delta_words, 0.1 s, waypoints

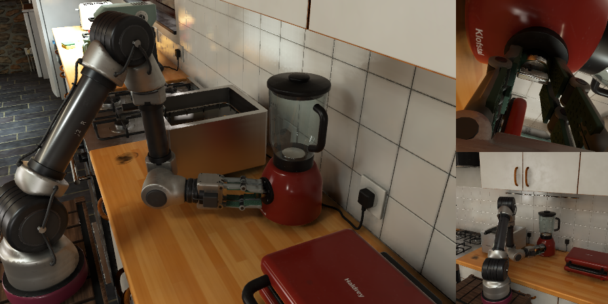R 62 590 869, 100 5 -2, 5 -100 2, 32. Camera 676, -1 47 88, 100 1 0

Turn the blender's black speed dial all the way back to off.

R right 1 down 1 near 1 tipaway 0 open 22
